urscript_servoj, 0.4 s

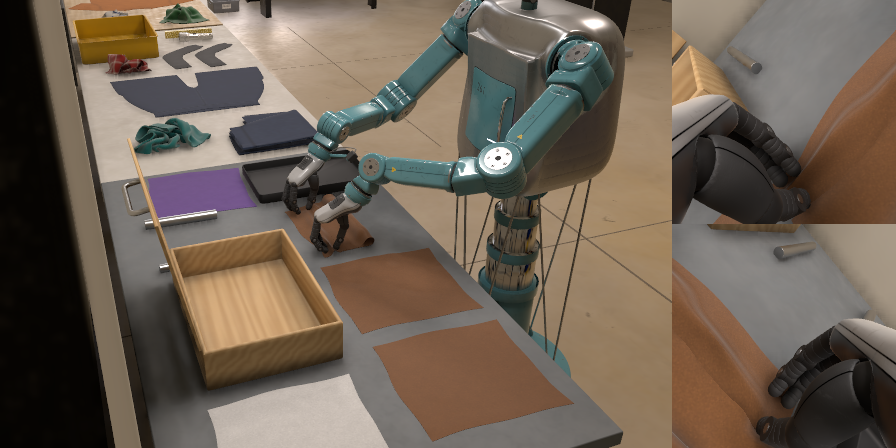R joints 44 12 -42 73 18 -62 26, 592 -102 865, 1 0 -100, 98 21 1, 19, tips 15 30 124, 21 64 125, 4 64 125. L joints 58 21 -72 74 29 -57 51, 589 104 865, 1 0 -100, -99 13 -1, 12, tips 15 -33 124, 21 -60 125, 4 -61 125. Torso joints 371. Base. Camera 1080 1492 1736, -30 -82 -48, -94 34 0
servoj([0.7598, 0.2144, -0.7405, 1.2685, 0.3138, -1.0789, 0.4459]) # right
rq_move(204) # right
set_thumb([0.015, 0.030, 0.124]) # right
set_index([0.021, 0.064, 0.125]) # right
set_middle([0.004, 0.064, 0.125]) # right
servoj([1.0165, 0.3712, -1.2564, 1.2858, 0.4975, -0.9981, 0.8959]) # left
rq_move(223) # left
set_thumb([0.015, -0.033, 0.124]) # left
set_index([0.021, -0.060, 0.125]) # left
set_middle([0.004, -0.061, 0.125]) # left
set_torso([0.371])
set_base([0.000, 0.000, 0.0000])

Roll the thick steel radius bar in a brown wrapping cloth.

servoj([0.7499, 0.2204, -0.7408, 1.2815, 0.3102, -1.0798, 0.4498]) # right
rq_move(255) # right
set_thumb([0.019, 0.063, 0.109]) # right
set_index([0.020, 0.041, 0.116]) # right
set_middle([0.004, 0.051, 0.120]) # right
servoj([1.0113, 0.3738, -1.2576, 1.2910, 0.4927, -0.9986, 0.9002]) # left
rq_move(255) # left
set_thumb([0.017, -0.049, 0.119]) # left
set_index([0.020, -0.051, 0.122]) # left
set_middle([0.004, -0.056, 0.123]) # left
